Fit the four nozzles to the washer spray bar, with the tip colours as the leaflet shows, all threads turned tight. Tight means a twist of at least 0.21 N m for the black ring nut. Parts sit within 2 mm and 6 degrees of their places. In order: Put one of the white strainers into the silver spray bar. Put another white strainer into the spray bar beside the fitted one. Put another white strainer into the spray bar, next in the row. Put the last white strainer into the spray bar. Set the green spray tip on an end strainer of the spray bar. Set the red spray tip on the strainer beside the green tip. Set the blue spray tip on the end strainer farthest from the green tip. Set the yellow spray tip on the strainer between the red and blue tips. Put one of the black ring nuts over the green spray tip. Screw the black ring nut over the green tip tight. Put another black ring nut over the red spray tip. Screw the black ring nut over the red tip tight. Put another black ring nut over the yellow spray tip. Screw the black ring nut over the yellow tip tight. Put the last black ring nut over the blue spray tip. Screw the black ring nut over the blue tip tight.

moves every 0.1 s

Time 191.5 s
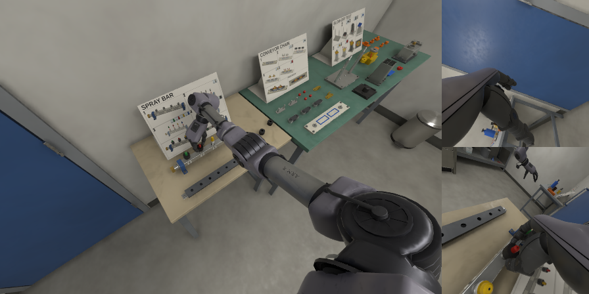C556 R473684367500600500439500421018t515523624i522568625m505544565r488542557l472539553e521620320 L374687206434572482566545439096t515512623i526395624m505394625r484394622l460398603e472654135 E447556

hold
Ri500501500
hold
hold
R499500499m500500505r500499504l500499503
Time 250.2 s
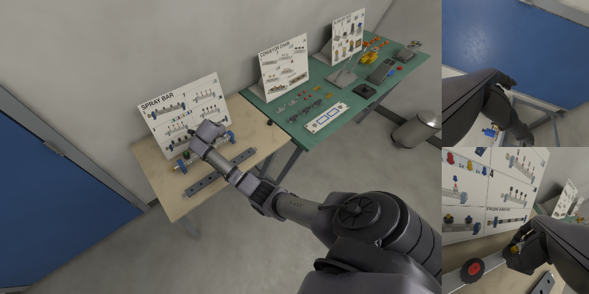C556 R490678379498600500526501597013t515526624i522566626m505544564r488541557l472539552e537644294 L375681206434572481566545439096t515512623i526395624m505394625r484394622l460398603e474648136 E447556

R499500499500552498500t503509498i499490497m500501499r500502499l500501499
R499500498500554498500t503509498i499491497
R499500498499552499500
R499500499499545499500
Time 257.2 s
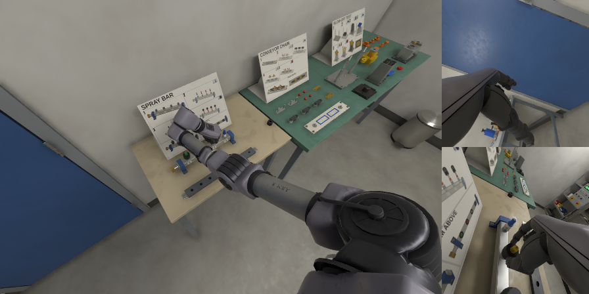C556 R489678378500600500598500520014t515526624i522566625m505545563r488543556l472540551e510622306 L375681206434572481566545439096t515512623i526395624m505394625r484394622l460398603e474648135 E447556

R500500500500495500500t501502500i500497500
R500500500500489500500t500499500i500499500
R500500500500481500500i500500499
R500501501500472500500i500500499
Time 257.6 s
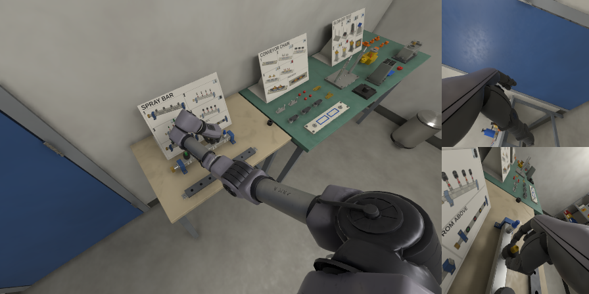C556 R489678378500600500593500536016t516525624i522568626m505545563r488543556l472540551e514627303 L375681206434573481566545439096t515512623i526395624m505394625r484394622l460398603e474648135 E447556

R501501501500462500500t500499500i500501500
R501500501500453500500
R501500500500448500500
R501500501500447500500
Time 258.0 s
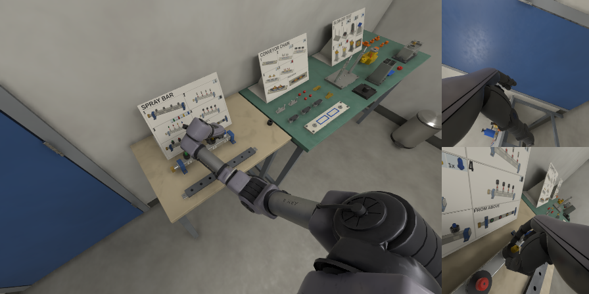C556 R489678379501600499552500585017t516524624i522569626m505545563r488543556l472540551e528640295 L375681206434573481566545439096t515512623i526395624m505394625r484394622l460398603e474648135 E447556

R500500501500448501500
R500500502500447501500
R500500502500448501500m500500501
R500500501500448501500
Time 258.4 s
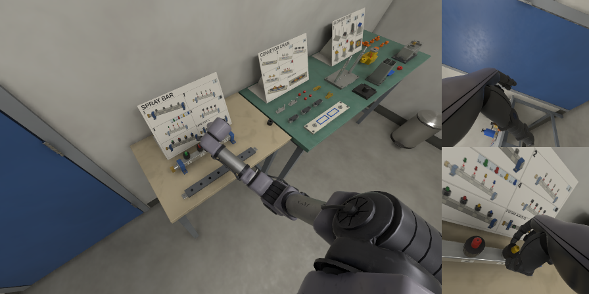C556 R489678379501600500478501598017t516524624i522569626m505545563r488543556l472540551e547645295 L375681206434573482566545439096t515512623i526395624m505394625r484394622l460398603e474648135 E447556

R499500501499448501500m500499502r500499502l500499502
R499500501499448501500m500499504r500498504l500499503
R499500501499447501500m500499504r500498504l500499503
R500500501498449501500t499499500m500500504r500499504l500499503
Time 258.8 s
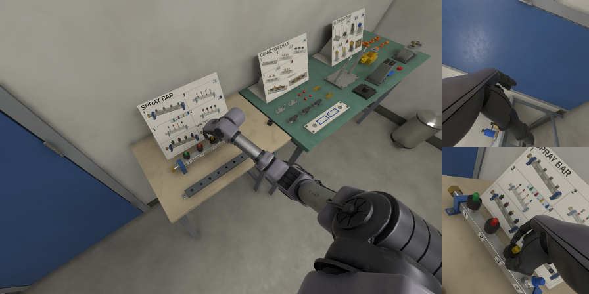C556 R489678379502600501411501545017t516524624i522569626m505543567r488541559l473539554e561640306 L375681206434573482566545439096t515512623i526395624m505394625r484394622l460398603e474648135 E447556

R499499501498448501500i500501500m500500504r500499504l500499503
R499499501498448501500m500500505r500499504l500499504
R498499501498448501500m500500504r500499504
R499499501498450501500m500500503l500500503
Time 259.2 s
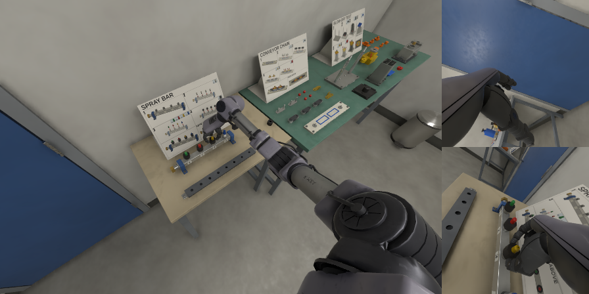C556 R489679380501600501402501481018t515523624i522570626m505543572r489540564l473538558e552629318 L375681206434572481566545439096t515512623i526395624m505394625r484394622l460398603e474648135 E447556

R498498499498455501500m500500502r500500502
R498498498499465500500
R499499497499479499500
R500499498
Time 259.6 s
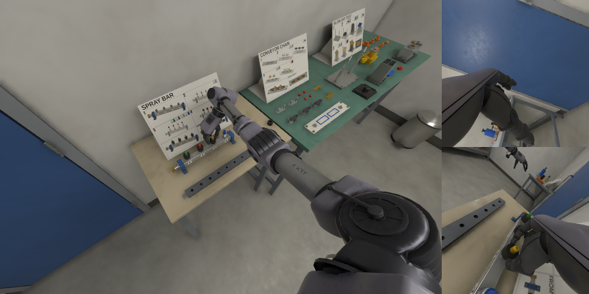C556 R487684379500600501424500435018t515523624i522570626m505543574r489540566l473538559e533621324 L373686206433572482565545439096t515512623i526395624m505394625r484394622l460398603e472654135 E447556

hold
hold
R500499500499505500500t500502500i500498500
R500500500500511500500t500505500i499495500
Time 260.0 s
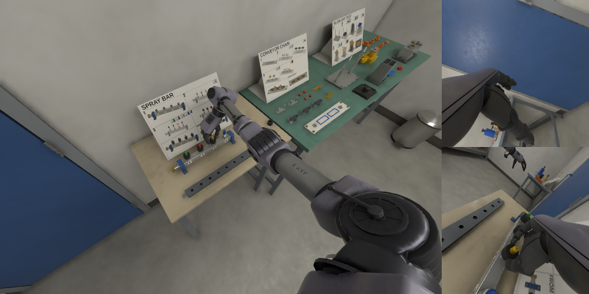C556 R487684379500600500422500438018t515523624i522569626m505543574r489540566l473538559e533621324 L373686206434572482566545439096t515512623i526395624m505394625r484394622l460398603e472654135 E447556

R501501500500519500500t501505499i500496499
R501501500500527500500t502514497i499487496m500500498r500500498l500500498
R502501500500538500500t503522494i499481493m500500497r500500497
R501501500500547500500t503521494i499480493m500500497l500500497
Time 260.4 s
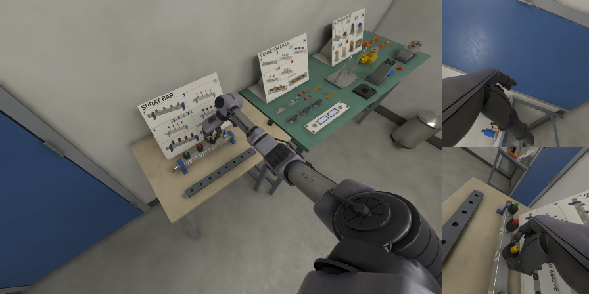C556 R489678380502600500402501479012t513527624i522566625m505543572r489540564l473538558e549627320 L375681206434573482566545439096t515512623i526395624m505394625r484394622l460398603e474648135 E447556

R501500499500551501500t504521493m500500497r500500497
R501500499500553501500t505519494m500500497r500500497l500500498
R501500499501553501500t506518495i499483494m500500497l500500498
R501500499501553501500t506516495i499483494m500500497r500500497l500500498
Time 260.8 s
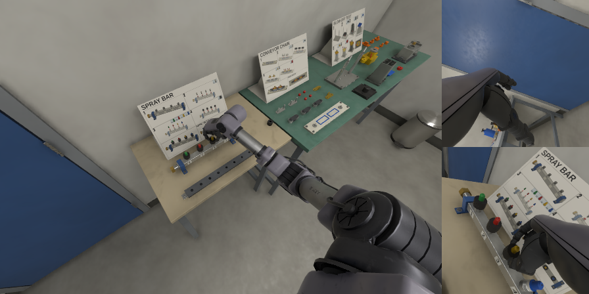C556 R489678379501600499410501544012t512527624i522565625m505544569r489540561l473538555e561638308 L375681206434573482566545439096t515512623i526395624m505394625r484394622l460398603e474648135 E447556

R501500499501554500500t506515496i499485495m500500497l500500498
R501500499501553499500t506514496i499486495m500500497r500501497l500501498
R500500499501553499500t506513497m500500497l500501498
R500500499501554499500t505512497r500501498l500501498
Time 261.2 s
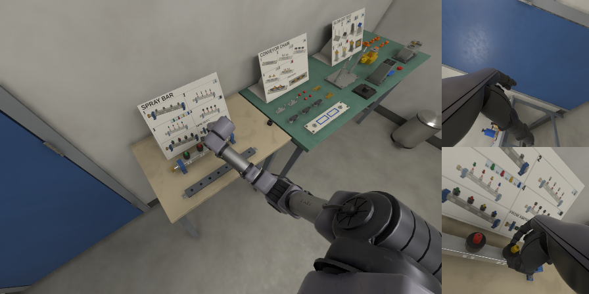C556 R489678379499600499477501597012t514528624i522566625m505544564r488541557l473539553e551645296 L375681206434572481566545439096t515512623i526395624m505394625r484394622l460398603e474648135 E447556

R500500499500552499500t504514497i498484495m500501498r500501499
R500500498500553499500t504515495i499483494r500501499l500501499
R499500498500554498500t504519495i498480494m500501499r500502499l500501499
R499500498500553498500t504518495
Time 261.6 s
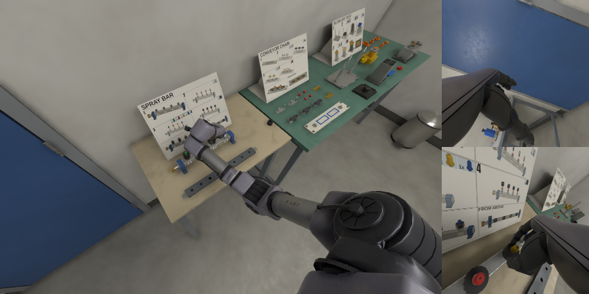C556 R489678379499600499552501586013t514528624i522566625m505545563r488543556l472540551e532642294 L375681206434572481566545439096t515512623i526395624m505394625r484394622l460398603e474648136 E447556

R499500498500553498500t504519495i498480493
R499500498500552498500t505518495i499482494
R499500498499546498500t505515496i499484495
R499500498499535499500t505514497i499486496
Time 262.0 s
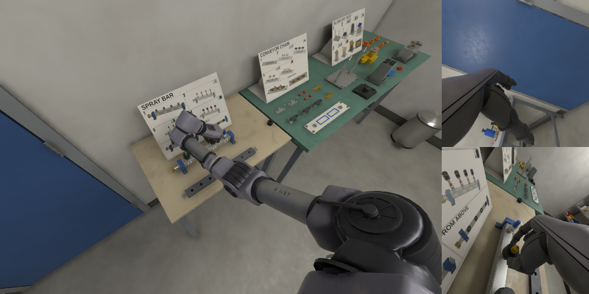C556 R489684378500600500593500537013t514527624i522566625m505545563r488543556l472540551e514634302 L373687206433572482565545439096t515512623i526395624m505394625r484394622l460398603e472654135 E447556

R500499498499520499500t504512497i499487496
R500499499499507499500t504511497i499488496
Rt502507499i499492498
R500500499500500500500
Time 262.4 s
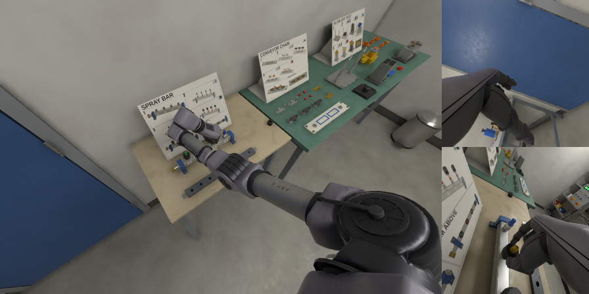C556 R489678378500600499598500520014t515526624i522566625m505545563r488543556l472540551e510621306 L375681206434572481566545439096t515512623i526395624m505394625r484394622l460398603e474648135 E447556

hold
Rt501505499i499495499m500500501r500499501
Rt501503499i500496499l500500501
R500501500500495500500t500501500i500498500l500500501
R500501500500489500500t500499500i500500499m500500499r500501499l500500499
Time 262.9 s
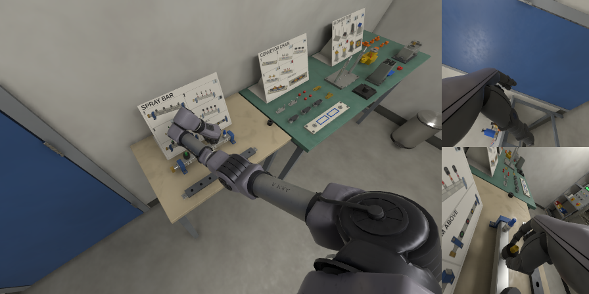C556 R489684377500600500597500523015t515526624i522567626m505545564r488542556l472540552e510628305 L373687206434572482566545439096t515512623i526395624m505394625r484394622l460398603e472654135 E447556

R500501500500481500500i500501500m500500499r500501499l500500499
R500501500500472500500t500499500
R501500501500461501500t500499500
R501500501500453501500t500498500i500501500
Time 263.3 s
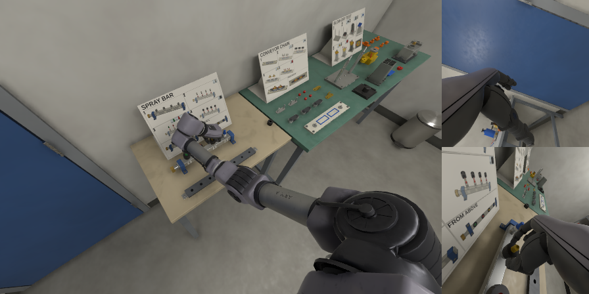C556 R489678378500600499581501559017t515524624i522569626m505545563r488543556l472540551e519634299 L375681206434573481566545439096t515512623i526395624m505394625r484394622l460398603e474648135 E447556

R502500501500448500500
R501500501500449500500
R500500501500447501500m500500502r500499502l500499502
R500500502500447501500m500499504r500498504l500499503
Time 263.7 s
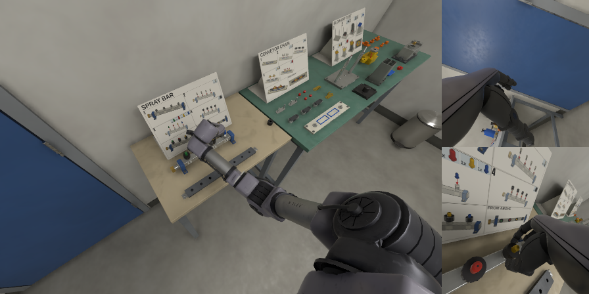C556 R489678379501600499516501599019t515523624i523570626m505545563r488543556l472540551e538645294 L375681206434573482566545439096t515512623i526395624m505394625r484394622l460398603e474648135 E447556

R500500502500448501500
R499500502500448501500m500499503l500500502
R499499501500448501500m500500504r500499504l500499503
R499499501499447501500m500500505r500499504l500499504
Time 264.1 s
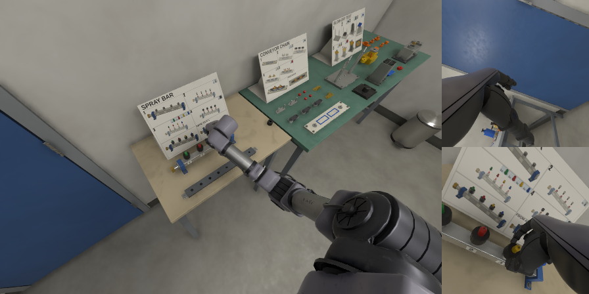C556 R489678379502600500443501582019t515523624i523570626m505544568r488541560l473539554e556644299 L375681206434573482566545439096t515512623i526395624m505394625r484394622l460398603e474648135 E447556

R499500501499447502500m500500505r500499505l500499504
R499500502498449502500m500500504
R499499502498448501500r500500502l500500502
R499498501499448501500m500500502r500500501
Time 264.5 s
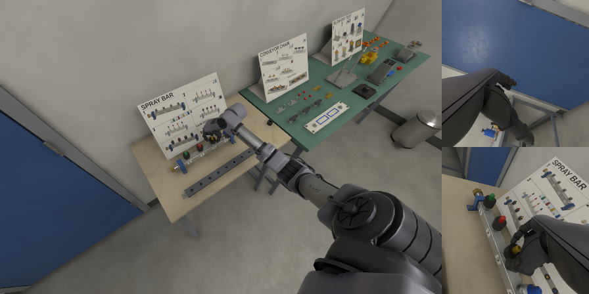C556 R489679379501600500402501519019t515523624i523570626m505544573r489540565l473538558e560635312 L375681206434572481566545439096t515512623i526395624m505394625r484394622l460398603e474648135 E447556

R499499501499448501500r500500501
R499499500498448500500
R498498500498455500500
R497498499498464500500
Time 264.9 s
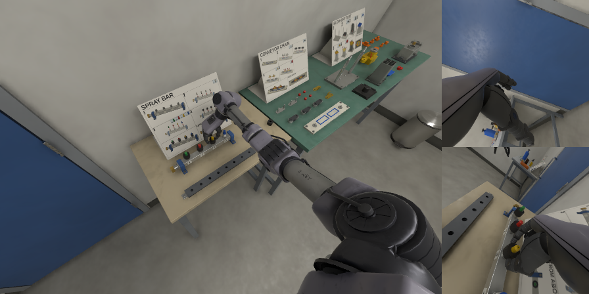C556 R488679380500600501414500449019t515523624i523570626m505543574r489540566l473538559e541621323 L375681206433572481566545439096t515512623i526395624m505394625r484394622l460398603e474648136 E447556

R499499497498479500500
hold
hold
hold
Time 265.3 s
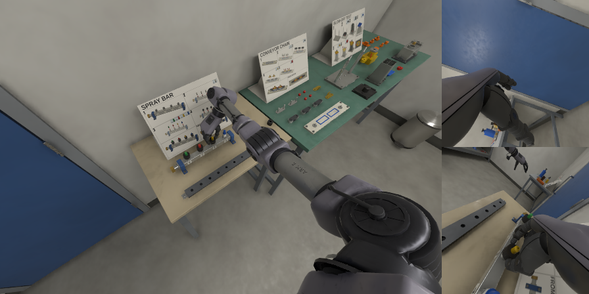C556 R488679379500600500425499434019t515523624i523570626m505543574r489540566l473538559e533614326 L375681206434572481566545439096t515512623i526395624m505394625r484394622l460398603e474648135 E447556

R500499500500505499500t500502500i500497500
R500499501500511499500t500505500i500495500
R501500500500519500500t500509498i499491498m500500499r500500499
R501501500500527500500t502519495i499483494m500500497r500500497l500500498
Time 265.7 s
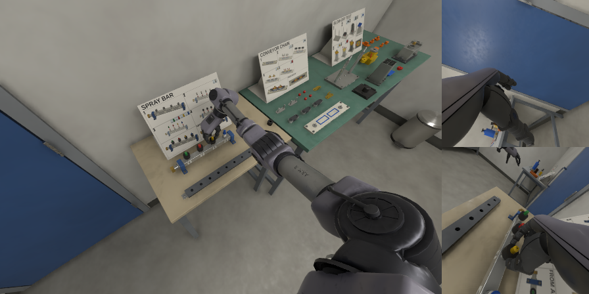C556 R488678379501600500418500442016t515524625i522567626m505543574r489540566l473538559e539620323 L375681206434573481566545439096t515512623i526395624m505394625r484394622l460398603e474648135 E447556

R502501500500537500500t502516496i499486495
R501500500501547500500t503516496i499486495m500500497r500500497l500500497
R501500500501552501500t504516496i499485495m500500497r500500497
R501500500501552501500m500500497l500500498
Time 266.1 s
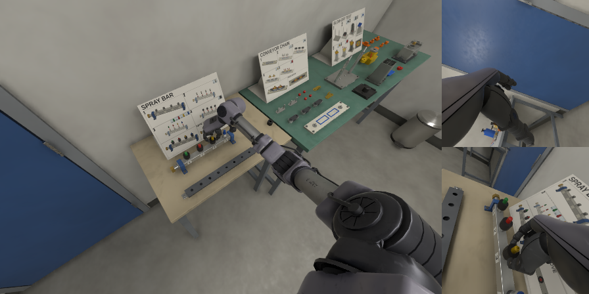C556 R489678380502600500400502498013t512527624i522565625m505544571r489540562l473538557e558633314 L375681206434573482566545439096t515512623i526395624m505394625r484394622l460398603e474648135 E447556

R501500500500553501500t505516496m500500497r500500497l500500498
R501500499501553501500
R501500499501553500500t505514497i499486496m500500497r500501497l500501498
R501500499501553500500t505513497i499487496m500500497l500501498
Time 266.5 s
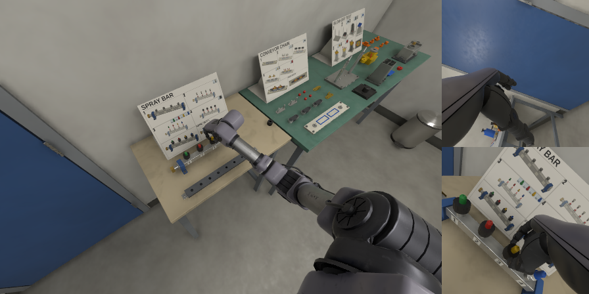C556 R489678379500600499434501575012t513527624i522566625m505544567r488541559l473538554e558642302 L375681206434573481566545439096t515512623i526395624m505394625r484394622l460398603e474648135 E447556

R501500499501553499500t505512497m500500497r500501498l500501498
R500500499501554499500t505511498i499488497m500501497r500501498l500501498
R500500498501553499500t503510498i499489497
R500500498500554499500t503509498r500501499
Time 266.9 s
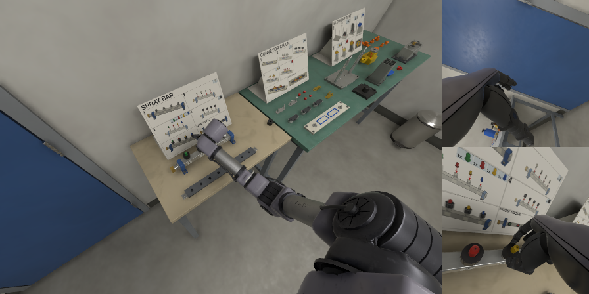C556 R490678379499600499496501600013t515527624i522566626m505544564r488542556l472539552e542645294 L375681206434572481566545439096t515512623i526395624m505394625r484394622l460398603e474648136 E447556

R499501498500554498500t502508498i499490497l500501499
R499500498500553498500t502507498i499491497r500501500
R499500498500553498500i499492498
R499500498500552499500t503509498i499490497
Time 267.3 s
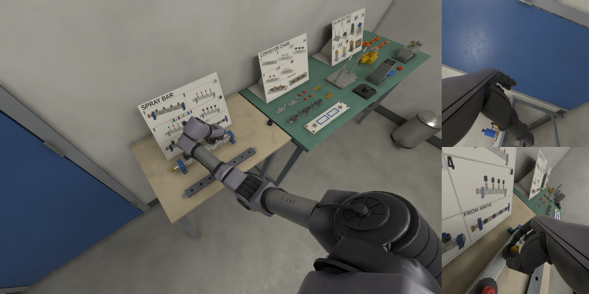C556 R489684378499600500567501574014t515526624i522566625m505545563r488543556l472540551e522642297 L374687206433572482565545439096t515512623i526395624m505394625r484394622l460398603e472654135 E447556

R499500499500546499500t503513497i499486496
R499500499499537499500t503514496i499484495
R500499498499521499500t503515496
R500499498499507499500
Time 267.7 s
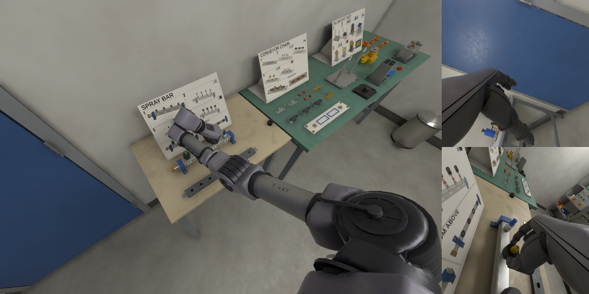C556 R489684377499600500598500522013t515527624i522566625m505545563r488543556l472540551e510628305 L374687206433572482565545439096t515512623i526395624m505394625r484394622l460398603e472654135 E447556

hold
hold
R500500500500495500500t501511498i499489497
R500500500500489500500t501504499i500496499
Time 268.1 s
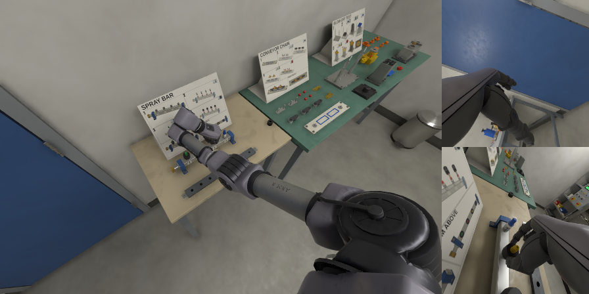C556 R489684377500600500598500522013t515527624i522566625m505545563r488543556l472540551e510628305 L373687206434572482566545439096t515512623i526395624m505394625r484394622l460398603e472654135 E447556

R500500500500481500500t500499500i500501500
R500500500500472500500
R501500500500461500500t500499500
R501501500500451500500t500499500i500500499
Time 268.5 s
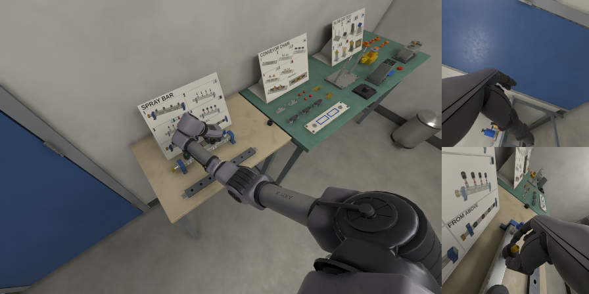C556 R489684378500600500580500559016t516525624i522569626m505545563r488543556l472540551e519640298 L373687206434573482566545439096t515512623i526395624m505394625r484394622l460398603e472654135 E447556

R501501501500447500500t500499500
R501500502500447500500
R500500502500447501500
R499500501500446501500i500499500
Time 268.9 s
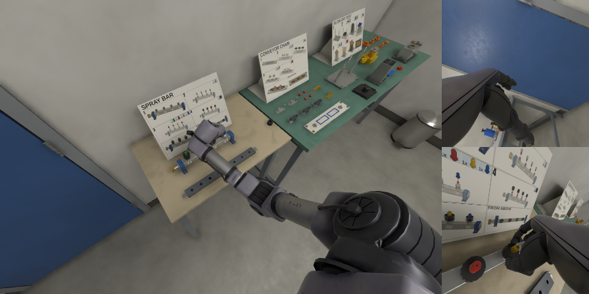C556 R489679379501600499514500599017t516524624i522569625m505545563r488543556l472540551e538645293 L375681206434573482566545439096t515512623i526395624m505394625r484394622l460398603e474648135 E447556

R500500501500446501500
R499500501499446501500
R499500502499447501500
R499500501499446501500
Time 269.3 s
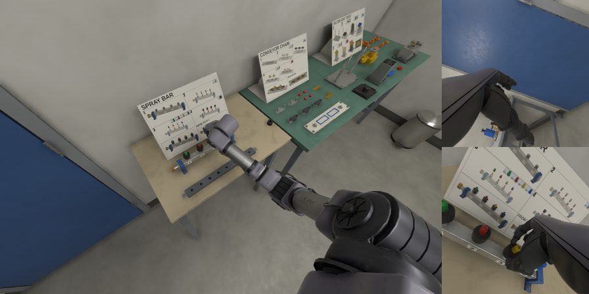C556 R489679379502600500439501579017t516524624i522569625m505545563r488543556l472540551e556643300 L375681206434573482566545439096t515512623i526395624m505394625r484394622l460398603e474648135 E447556

R499499501499447501500
R499499501499448501500
R499499501498447501500
R499499501498447501500i500501501m500499503r500499503l500499502
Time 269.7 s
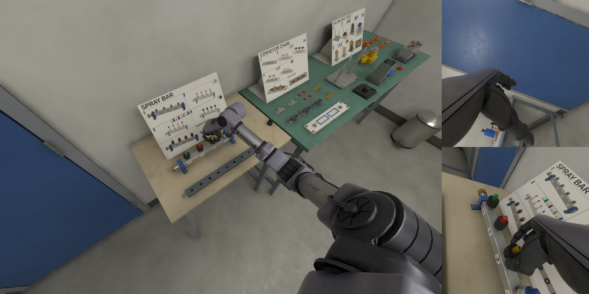C556 R489679379502600501402502522017t516524624i522568625m505545563r488543556l472540551e559634313 L375681206434572482566545439096t515512623i526395624m505394625r484394622l460398603e474648135 E447556

R499499501498448501500
R499499501498450501500m500499503r500499503l500499502
R498498499498459500500t500499500m500500503r500499502l500499503
R498498498498471500500m500500504r500499503l500499503
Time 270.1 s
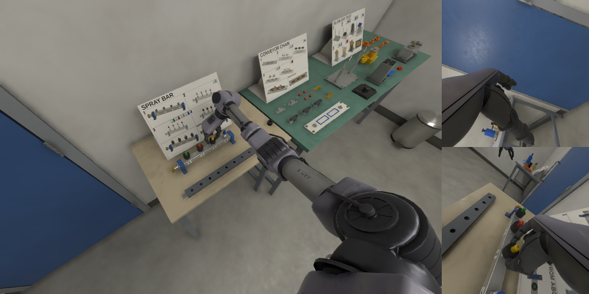C556 R488679380500600501416500445017t516524624i522569626m505543567r488542559l473539553e540621323 L375681206433572481566545439096t515512623i526395624m505394625r484394622l460398603e474648135 E447556

R499499498499477499500m500500504r500499504l500499504
R500499498499485499500m500500503
R499498498499493499500m500500503r500499503
Rl500500501
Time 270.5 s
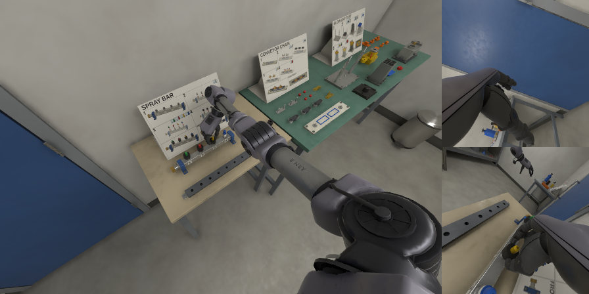C556 R488684378500600500431500428018t516523624i522569626m505543571r489541563l473538557e527614326 L373686206433572482565545439096t515512623i526395624m505394625r484394622l460398603e472654135 E447556

hold
Ri500498500m500500502r500500502l500499502
R500500500500504500500t499504500i499495500m500500502
R500501500500508500500t499500500i499491500
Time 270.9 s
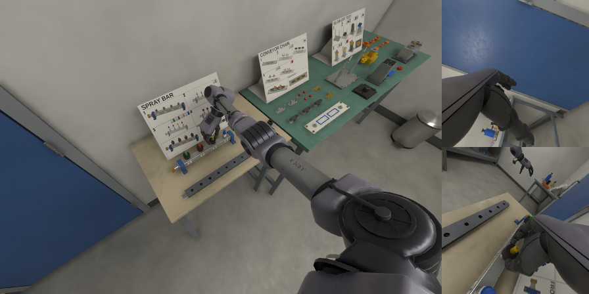C556 R487684378500600500429500429017t515523624i522567626m505543573r489540566l473537559e528616326 L373686206434572482566545439096t515512623i526395624m505394625r484394622l460398603e472654135 E447556

R501502500500516500500i500494500
R501501501500524500500t501504500i500496499
R502501501500535500500t503520495i499483493m500500498r500500498l500501499
R502500501500546500500t504533489i498471486m500500497r500500497l500500497
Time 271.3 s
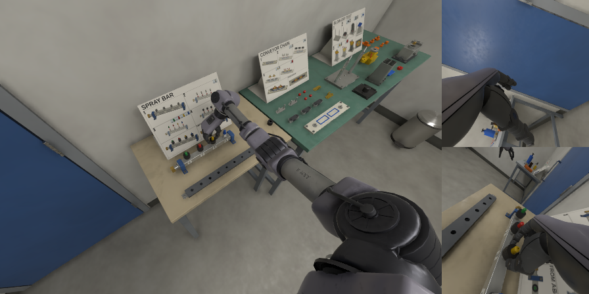C556 R488679379501600500410501457014t514525624i522565626m505543574r489540566l473537559e544624322 L375681206434573482566545439096t515512623i526395624m505394625r484394622l460398603e474648135 E447556

R502500501501553501500t505538484i497464480m500500497
R501500501501556501500t506536485i497465481m500500497r500500497l500500498
R501499501501557501500t508536485i497464481m500500497r500500497l500500498
R502499502501557501500m500500497l500500498
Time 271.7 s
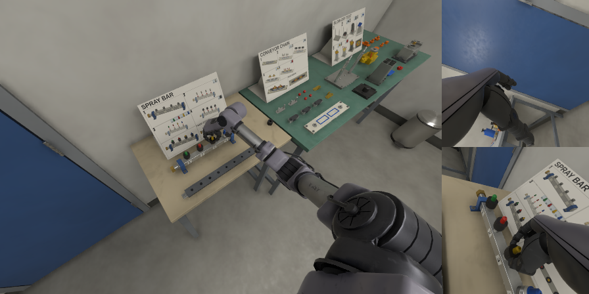C556 R489679379501600499403502524011t511527624i522563625m505543570r489540562l473538556e561637310 L375681206434573481566545439096t515512623i526395624m505394625r484394622l460398603e474648135 E447556

R502499501501558500500t510536485m500500497r500500497l500500498
R502499501501557500500
R502499500501551499500t510535485m500500497r500501497l500501498
R503499500501541499500
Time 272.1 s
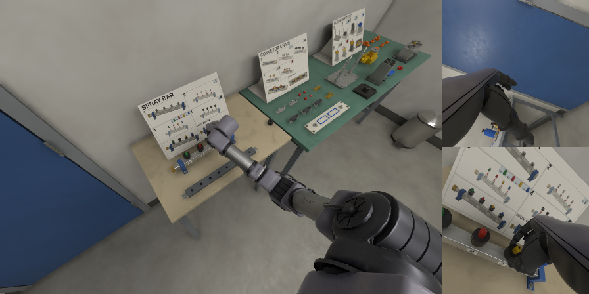C556 R489679379499600499460501592011t511528624i522564626m505544566r489540559l473538554e552645297 L375681206434572481566545439096t515512623i526395624m505394625r484394622l460398603e474648136 E447556

R503499500501535499500i497463480m500500497r500501498l500501498
R503499499500533498500
R502499499500534498500
R502500499500534499500m500501499r500501499l500501499
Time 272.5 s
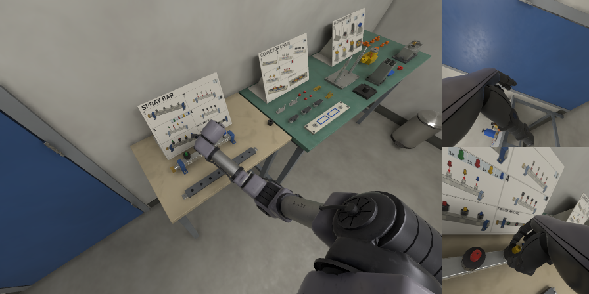C556 R488685378499600500510500599011t513528624i522564626m505544564r488541557l473539552e539651292 L373686206433572482565545439096t515512623i526395624m505394625r484394622l460398603e472654135 E447556

R503499498500533499500
R503499498499533499500
R502500498499533499500
R502500497499534499500
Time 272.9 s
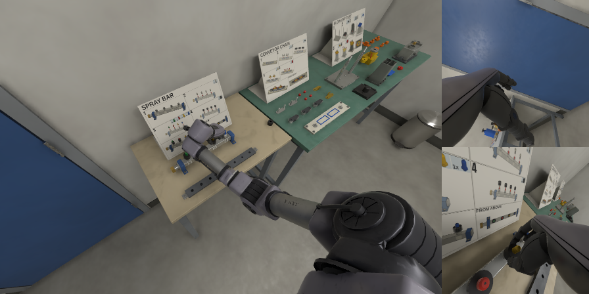C556 R488685378499600501555500583012t512528624i522564626m505545563r488542556l472540551e527646294 L373686206433572482565545439096t515512623i526395624m505394625r484394622l460398603e472654135 E447556

R502499497498534499500
R502499497498533499500t511535485r500501500l500501500
R502499496499528498500
R501501499500497500500
